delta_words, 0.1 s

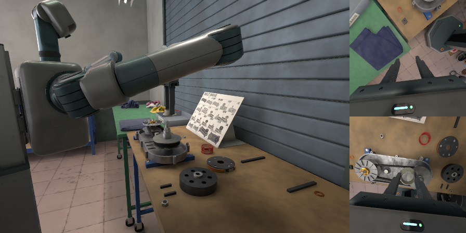R -25 154 847, 1 100 1, 35 1 -94, 49. L -388 123 1224, 0 100 0, -17 0 -99, 56. Base. Camera 1188, 0 21 98, 100 1 0

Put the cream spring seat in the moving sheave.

R left 9 up 20 near 61 tipnear 1 close 10 L right 0 tipaway 0 B500500500
